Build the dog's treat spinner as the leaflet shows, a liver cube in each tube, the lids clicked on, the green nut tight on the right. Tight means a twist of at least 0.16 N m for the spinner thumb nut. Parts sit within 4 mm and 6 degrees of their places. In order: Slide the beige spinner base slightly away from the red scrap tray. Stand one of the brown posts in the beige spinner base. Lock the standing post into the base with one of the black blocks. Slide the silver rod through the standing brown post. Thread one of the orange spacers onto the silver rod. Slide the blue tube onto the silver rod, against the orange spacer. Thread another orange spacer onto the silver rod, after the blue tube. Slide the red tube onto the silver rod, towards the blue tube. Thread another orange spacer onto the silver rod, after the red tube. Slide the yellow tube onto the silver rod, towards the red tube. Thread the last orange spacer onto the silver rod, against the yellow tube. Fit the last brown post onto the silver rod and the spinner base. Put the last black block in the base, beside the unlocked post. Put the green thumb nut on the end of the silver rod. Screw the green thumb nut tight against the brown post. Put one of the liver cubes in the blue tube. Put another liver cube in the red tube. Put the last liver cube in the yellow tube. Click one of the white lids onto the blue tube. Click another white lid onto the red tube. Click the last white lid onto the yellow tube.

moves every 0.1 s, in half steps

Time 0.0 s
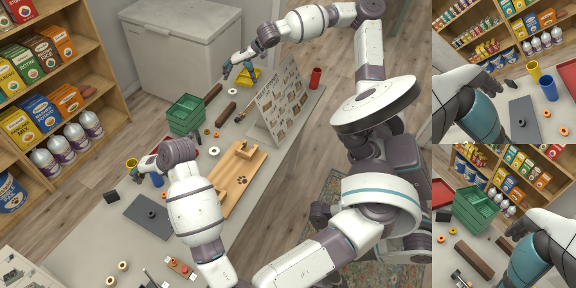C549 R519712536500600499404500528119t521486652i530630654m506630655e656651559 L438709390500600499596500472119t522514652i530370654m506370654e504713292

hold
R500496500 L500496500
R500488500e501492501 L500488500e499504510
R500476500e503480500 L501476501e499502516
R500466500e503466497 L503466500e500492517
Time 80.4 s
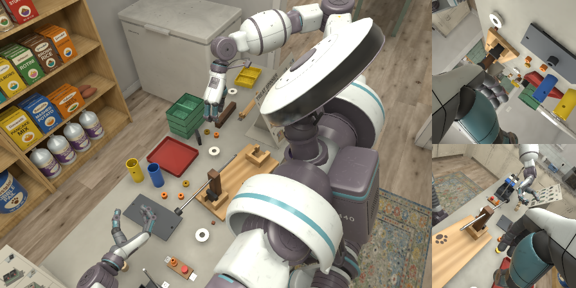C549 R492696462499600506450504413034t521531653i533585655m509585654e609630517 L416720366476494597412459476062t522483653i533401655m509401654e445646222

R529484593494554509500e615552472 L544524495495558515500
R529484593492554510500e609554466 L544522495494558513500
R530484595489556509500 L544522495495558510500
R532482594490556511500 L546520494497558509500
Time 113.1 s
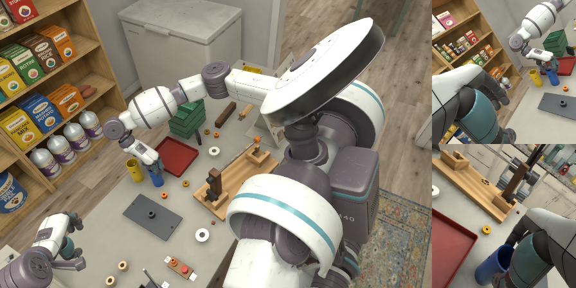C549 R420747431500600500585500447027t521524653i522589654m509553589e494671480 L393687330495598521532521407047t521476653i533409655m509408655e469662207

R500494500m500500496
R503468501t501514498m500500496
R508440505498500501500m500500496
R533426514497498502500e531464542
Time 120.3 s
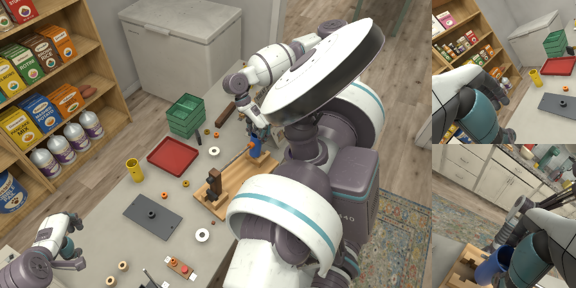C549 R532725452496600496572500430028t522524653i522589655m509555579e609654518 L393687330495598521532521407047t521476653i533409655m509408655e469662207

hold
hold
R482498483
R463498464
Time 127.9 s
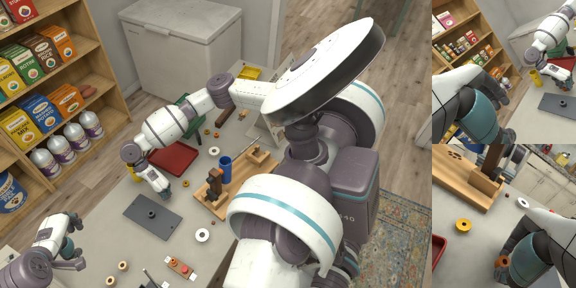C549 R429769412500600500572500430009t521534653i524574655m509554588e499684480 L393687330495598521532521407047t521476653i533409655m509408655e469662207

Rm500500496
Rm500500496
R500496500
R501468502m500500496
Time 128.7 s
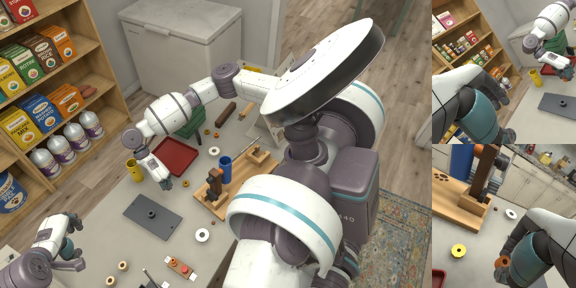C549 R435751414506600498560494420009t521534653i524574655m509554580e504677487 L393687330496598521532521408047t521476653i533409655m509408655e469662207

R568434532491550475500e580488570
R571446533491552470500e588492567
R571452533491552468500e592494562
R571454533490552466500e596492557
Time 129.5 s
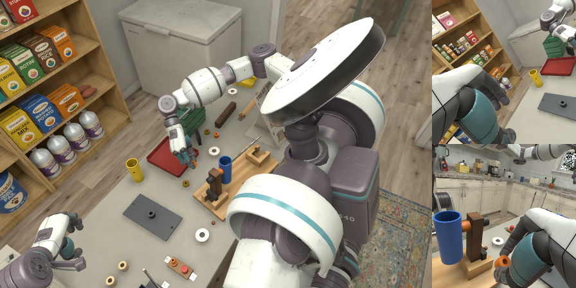C549 R466730426539588472486475404009t521535653i524574655m509555579e542672511 L393687330495598521532521408047t521476653i533409655m509408655e469662207

R572462530490546462500
R573462529491546460500
R573462529490544459500
R573464529490542459500e615476519
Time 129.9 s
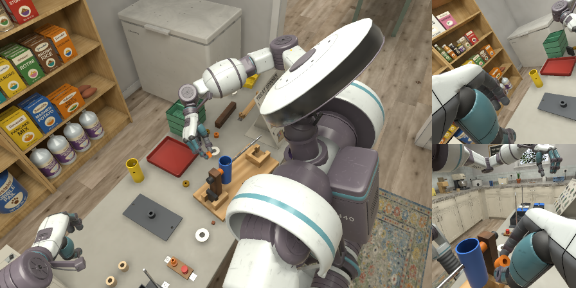C549 R481722431549573453450479416009t522535653i524574655m509555579e565668518 L393687330495598521532521408047t521476653i533409655m509408655e469663207

R572464527490542459500e616472514
R571462526489542457500e617470508
R573466525487542458500e621474500
R573466525487540458500e623472495
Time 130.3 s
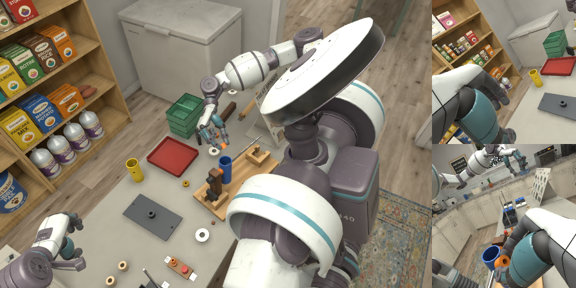C549 R494715435552556435426491433009t522535653i524574655m509555579e589662520 L393687330496598521532521408047t521476653i533409655m509408655e469662207

R573466522489540457500
R573470522489540457500
R573472522489540457500
R573476522489540457500
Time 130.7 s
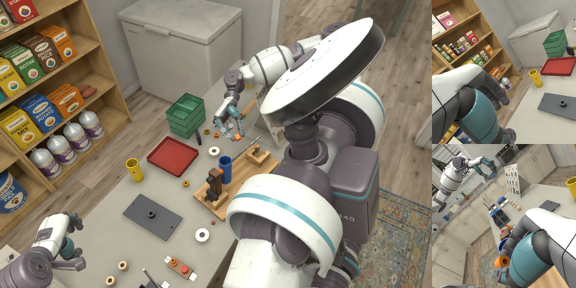C549 R511706440542533416409515460009t522535653i524574655m509555579e615656516 L393687330495598521532521408047t521476653i533409655m509408655e469662207

R572482523489538457500
R570488524489538457500
R567496523488538455500
R565502523486538456500
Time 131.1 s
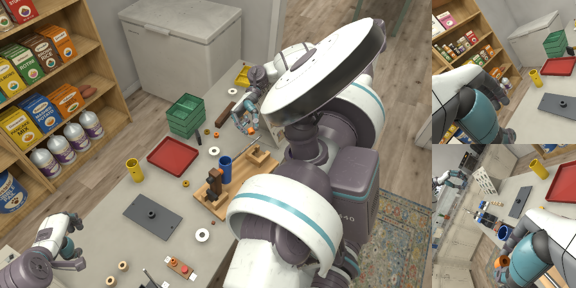C549 R524704444525515404411542483009t522535653i524574655m509555579e640650506 L393687330495598521532521408047t521476653i533409655m509408655e469662207

R565508523486536456500
R561512525485536458500
R558516524484536456500e580472439
R556522524484534456500e572474442
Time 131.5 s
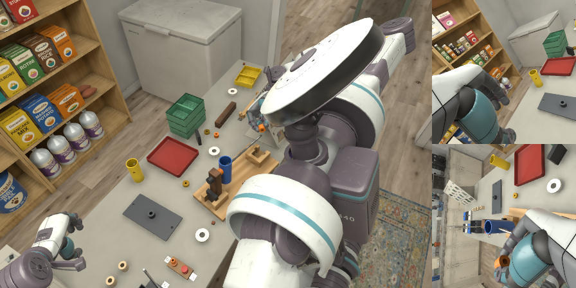C549 R534705448504501400423564498009t522535653i524574655m509555579e658644494 L393687330495598521532521408047t521476653i533409655m509408655e469662207

R554526525482534457500
R551530527480534458500
R547534529480536458500
R544536531482536457500
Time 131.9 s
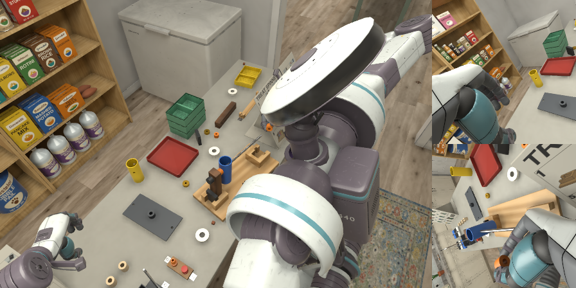C549 R544712455474489404450586504009t522535653i524574655m509555579e668637484 L393687330495598521532521407047t521476653i533409655m509408655e469662207

R540542533482536457500
R535550539480536458500
R528558544481536460500
R516566544483538459500
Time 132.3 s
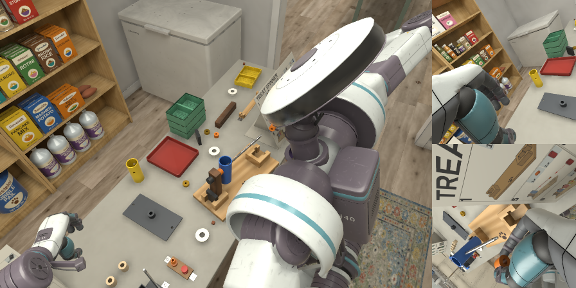C549 R549722463447488416478598500009t522535653i524574655m509555579e671631480 L393687330495598521532521407047t521476653i533409655m509408655e469662207

R505570542485538462500
R487556518489528472500e485506517
R475534495495516482500
R477512486499508491500
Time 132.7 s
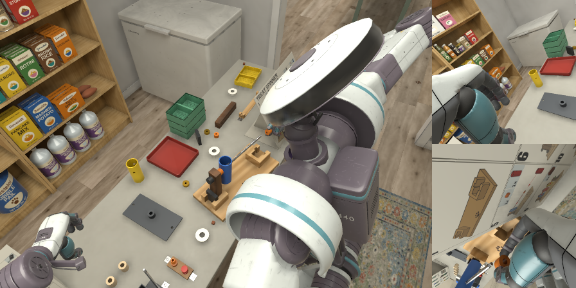C549 R546733467431494428496600495009t522535653i524574655m509555579e668631483 L393687330495598520532521407047t521476653i533409655m509408655e469663207

R490502492
hold
hold
R488502500502498499500
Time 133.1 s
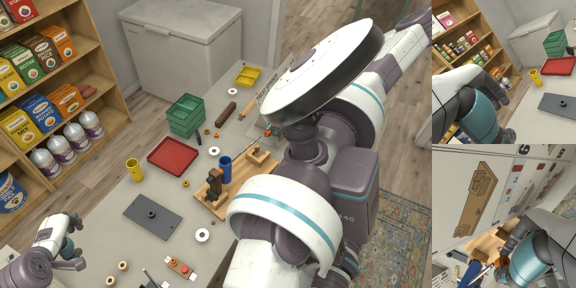C549 R545733466431494428496600496009t522535653i524574655m509555579e667631483 L393687330495598521532521407047t521476653i533409655m509408655e469663207

R476504496503496498500
R472502490
R477500486
R483498485
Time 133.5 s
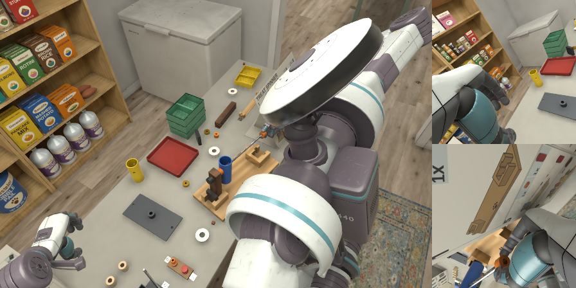C549 R540733464432496427497600497009t522535653i524574655m509555579e665633486 L392687330496598520532521407047t521476653i533409655m509408655e469663207

R484498482
R482498479
R478500476
R475498476
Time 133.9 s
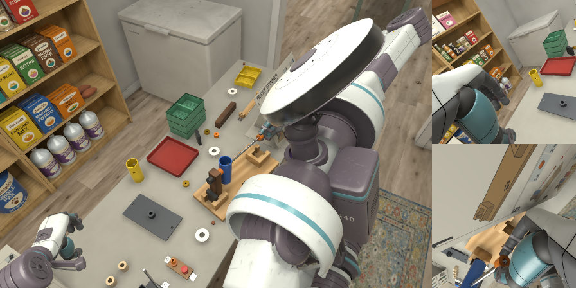C549 R536733459432496427497600497009t522535653i524574655m509555579e663634488 L393687330495598521532521407047t521476653i533409655m509408655e469663207

R474498474
R483498480
hold
hold
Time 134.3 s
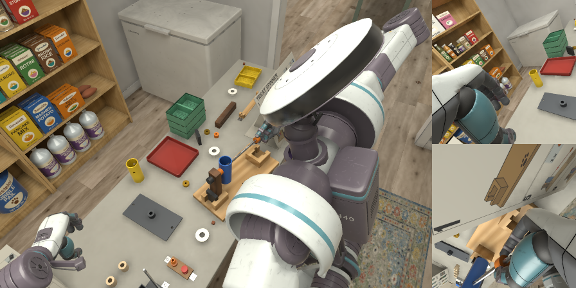C549 R533733456432496427497600497009t522535653i524574655m509555579e661635490 L393687330495598521532521407047t521476653i533409655m509408655e469663207

R501500502
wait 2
Rt501507499i501492498
Rt499500500i500499500
R501500502t500499500i500501500
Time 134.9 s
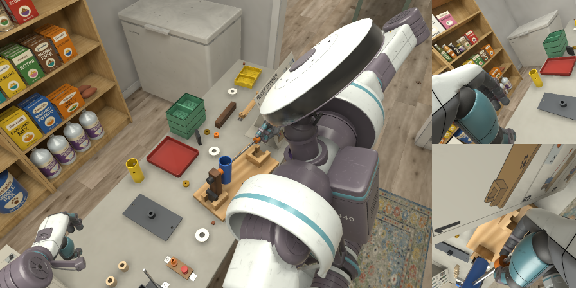C549 R533733457432496427497600497011t522534653i524575655m509555579e661635490 L393687330495598521532521407047t521476653i533409655m509408655e469663207

hold
Rt500500499i500501500
Rt500499500
Rt500495500i499505499m500500501
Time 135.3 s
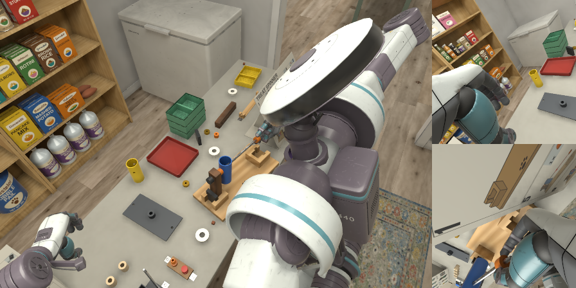C549 R533733457432496427497600497013t521532653i524576656m509555579e661635490 L393687330495598521532521407047t521476653i533409655m509408655e469663207

R503500501t500491500i498513499m500497504
R511500510t500490500i498515499m500499509
R522500524t500489500i498513500m500499509
R535498539500502500500t500490500i499510500m500501508
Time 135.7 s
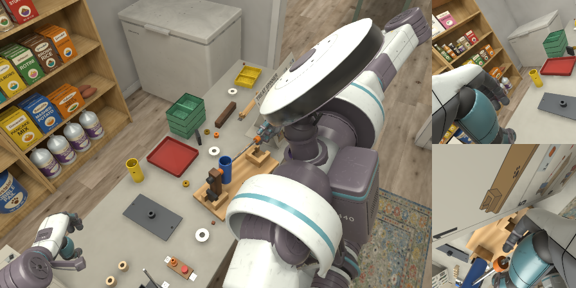C549 R536733459432496427498600497029t521522653i522591655m509553587e662634489 L393687330496598521532521407047t521476653i533409655m509408655e469663207

R537488547501504502500t500489500i499510500m500501506
R508458535505514508500t500489500i500511500
R470428512511522517500t500488500i500511500e540484455
R441416483515514524500t500488500i500511500e529500467
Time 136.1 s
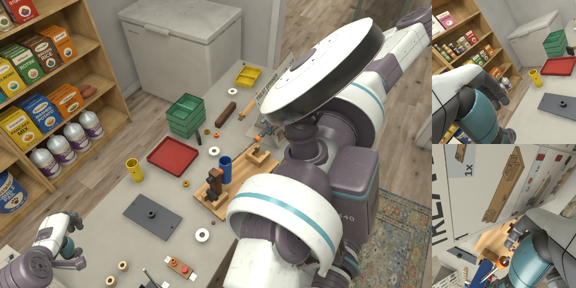C549 R537725466426495433492600501050t521509653i521604655m509554593e669629482 L393687331495598521532521407047t521476653i533409655m509408655e469662207

R428422465520502528500i500509500
R426442462528488529500t500496500i500505500
R426456467537480531500t501500500
R436474474543474530500t500502500
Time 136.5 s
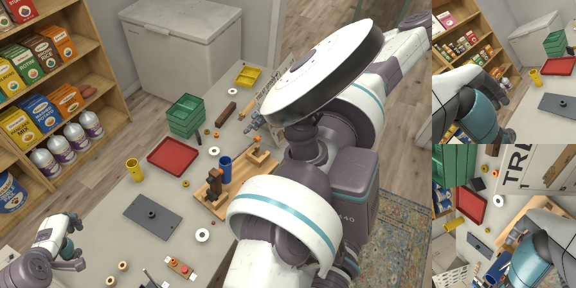C549 R523712459431494428472594519062t521501653i521612655m509554593e668633483 L393687330495598521532521407047t521476653i533409655m509408655e469663207

R446484482546474527500t500503500
R455490493548476526500t500502500
R460492500548478526500
R464496507548480524500
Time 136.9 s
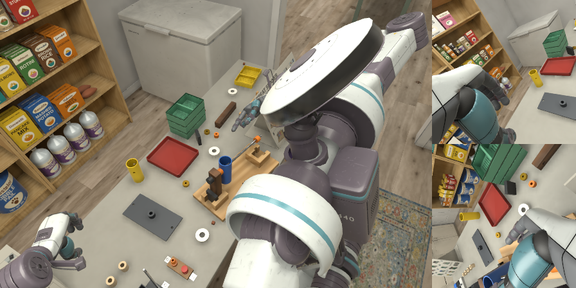C549 R514710456445509417450576541059t521503653i521612655m509554593e662638490 L393687330495598520532521407047t521476653i533409655m509408655e469662207

R468500513550482523500
R473500517551484524500
R475498521551486524500
R476496522551486524500
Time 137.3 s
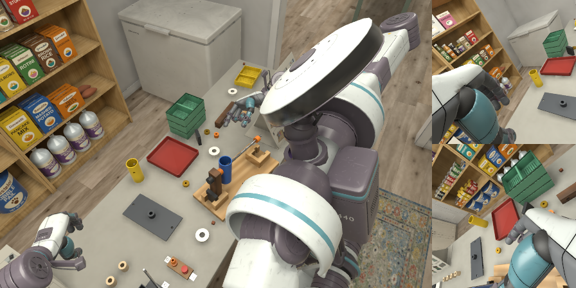C549 R508711460452531418433548557059t521503653i521612655m509554593e658639493 L393687330495598520532521407047t521476653i533409655m509408655e469663207

R480498525551486524500
R482496528551488524500
R486496530551488524500
R488494529553488523500
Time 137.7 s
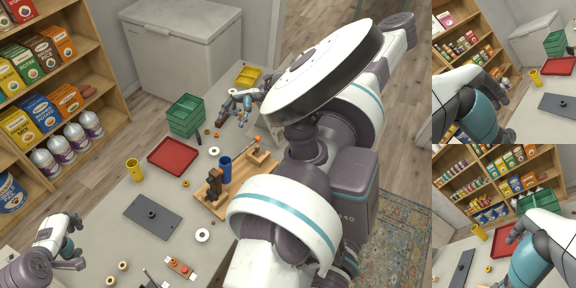C549 R504711466453551428422513561059t521503653i521612655m509554593e657639494 L393687330495598521532521407047t521476653i533409655m509408655e469663207

R491494530553490523500
R492492529553490523500
R495490529553488523500
R497488528553488523500
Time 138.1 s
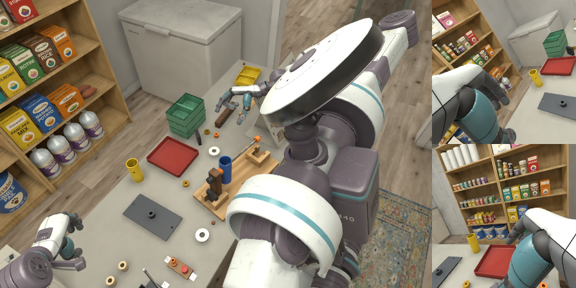C549 R502710473448567447418477552059t521503653i521612655m509554593e657637493 L393687330495598521532521407047t521476653i533409655m509408655e469663207

R498488527553488523500
R500486526552488521500
R502486522549488521500
R501492513530492514500
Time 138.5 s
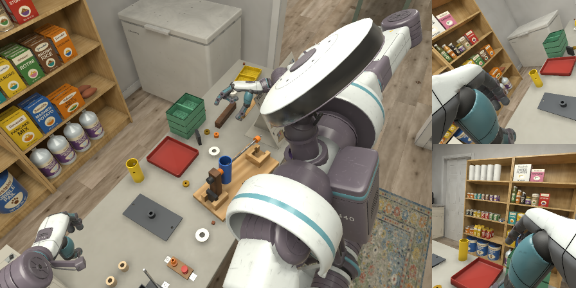C549 R502708479440574469420448531059t521503653i521612655m509554593e659636492 L393687330495598521532521407047t521476653i533409655m509408655e469663207

hold
R498500501
R500500500500500500500
R500500500
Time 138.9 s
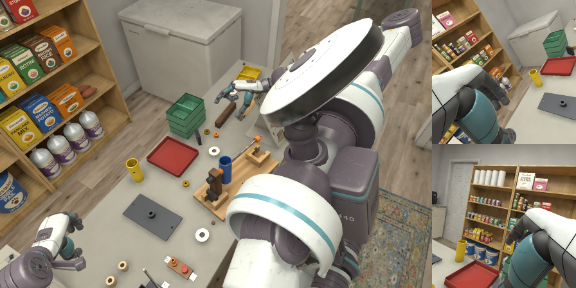C549 R502707480439574472421445527059t521503653i521612655m509554593e659636492 L393687330495598521532521407047t521476653i533409655m509408655e469663207

hold
R501498502503498501500
R501494509520494509500
R504488517541490516500
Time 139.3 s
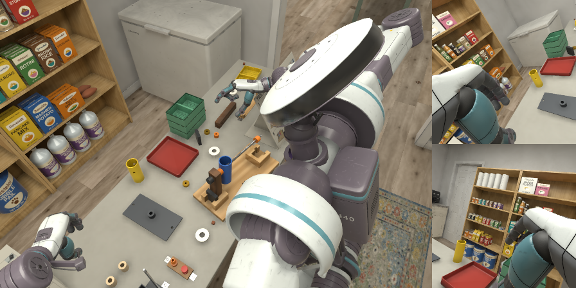C549 R502707481437574477423440519059t521503653i521612655m509554593e659635492 L393687330495598521532521407047t521476653i533409655m509408655e469663207

R506484520551486520500
R509482521553484520500
R510482520553484520500e511496491
R509482518552484519500
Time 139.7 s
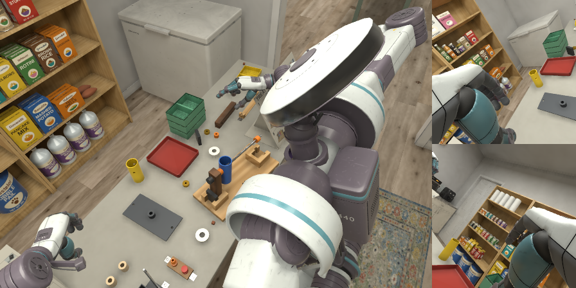C549 R504702486427568498432428486059t521503653i521612655m509554593e661634490 L393687330495598521532521407047t521476653i533409655m509408655e469662207

R511484517552482519500
R512486516552480519500
R513484513552480519500
R515484512551480517500
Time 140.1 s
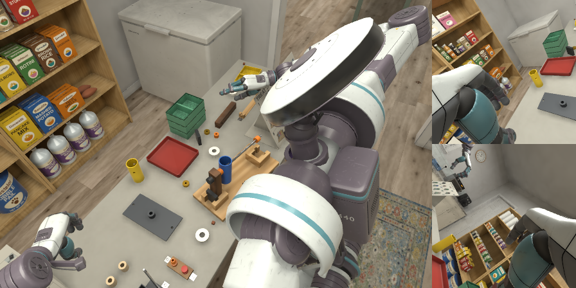C549 R506699490419558510445430454059t521503653i521612655m509554593e662632489 L393687330495598521532521407047t521476653i533409655m509408655e469662207

R516486511551480517500
R516486511550478518500
R516486511550478518500
R519488511551476517500
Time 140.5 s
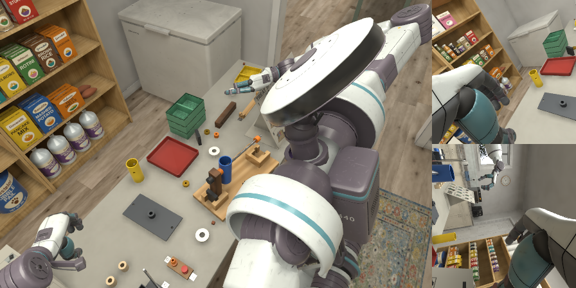C549 R509695492409539516464450421059t521503653i521612655m509554593e663630488 L393687330495598521532521407047t521476653i533409655m509408655e469662207

R521490510550476515500
R521490510550474515500
R522492508550474515500
R523494509550474515500e502502496
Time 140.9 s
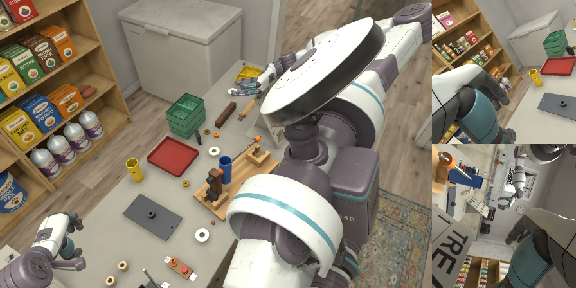C549 R514692494403523510485479403059t521503653i521612655m509554593e664628487 L393687330495598521532521407047t521476653i533409655m509408655e469662207

R524494508547472515500e505504497
R525494510547470515500
R526494512547470515500
R526500512546468513500
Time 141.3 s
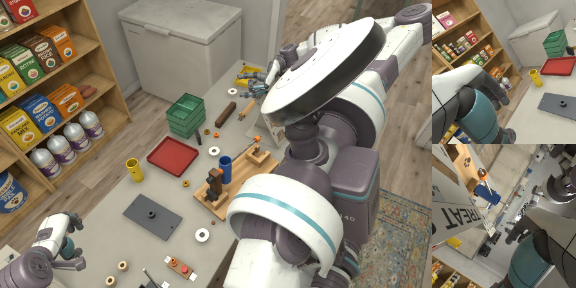C549 R519691495401510495506513401059t521503653i521612655m509554593e664629486 L393687330496598521532521407047t521476653i533409655m509408655e469662207

R526498512546468513500
R529498512545466511500
R530500514545464511500
R531502516545462511500
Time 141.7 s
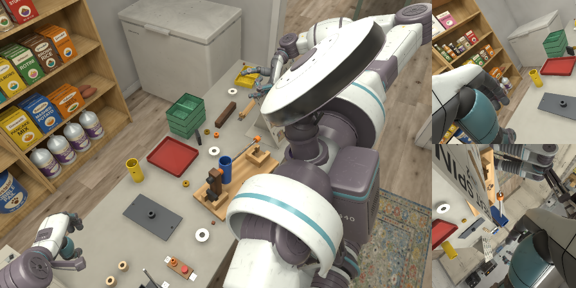C549 R526691497404506473526546415059t521503653i521612655m509554593e664629486 L393687330495598521532521407047t521476653i533409655m509408655e469662207

R531502518543462511500
R532502520541460509500
R532502520541460509500
R533502522541458509500
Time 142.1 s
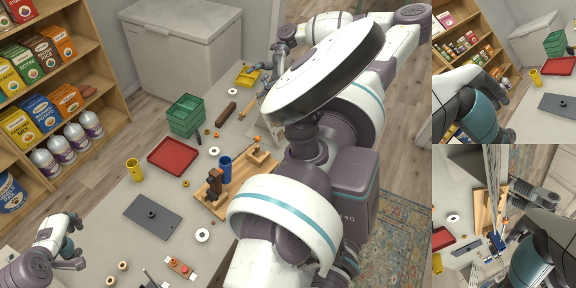C549 R533692500414510450542570442059t521503653i521612655m509554593e663630488 L393687330495598521532521407047t521476653i533409655m509408655e469662207

R535502525538456507500
R536502527537454505500e487516513
R536504529535454503500e485516514
R535504532534452502500e485518517
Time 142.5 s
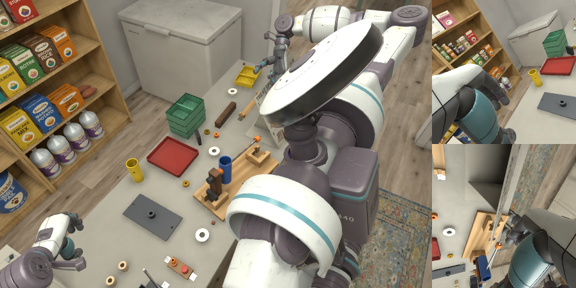C549 R541693504431521431551582473059t521503653i521612655m509554593e660632490 L393687330496598520532521407047t521476653i533409655m509408655e469663207

R537498536533452500500
R537500536532452498500
R530504528527458497500
R520500520519468497500
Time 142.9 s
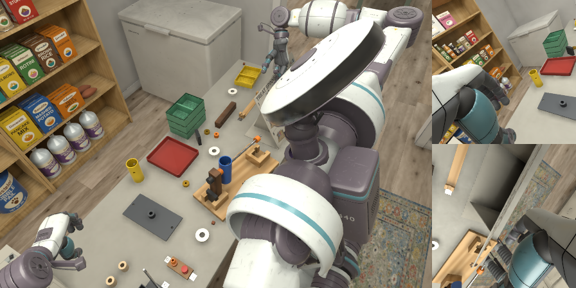C549 R550694511458540419554583512059t521503653i521612655m509554593e657634493 L393687330495598521532521407047t521476653i533409655m509408655e469662207

R511500510511482498500
hold
hold
hold
hold
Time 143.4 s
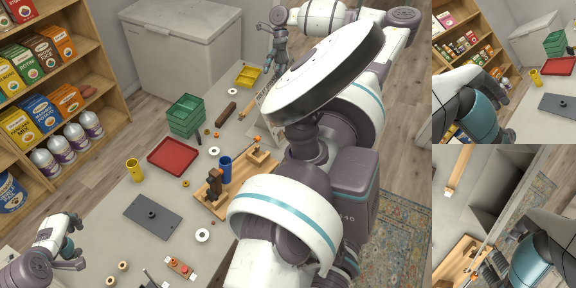C549 R551694512462542418554582518059t521503653i521612655m509554593e657634494 L393687330495598521532521407047t521476653i533409655m509408655e469662207

B496497500
B489491500
R503500501 B480484500
B472478501
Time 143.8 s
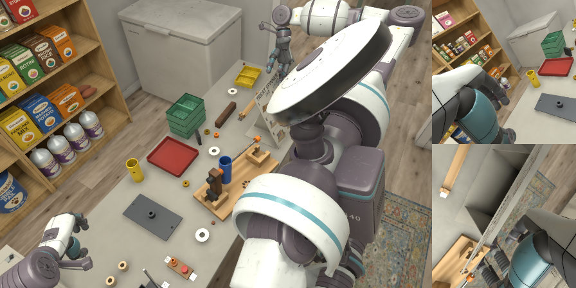C549 R557694513462543418554582518059t521503653i521612655m509554593e661635495 L398688331496598521532521407047t521476653i533409655m509408655e474662207

B464473501
B459468501
B455465500
B454464500
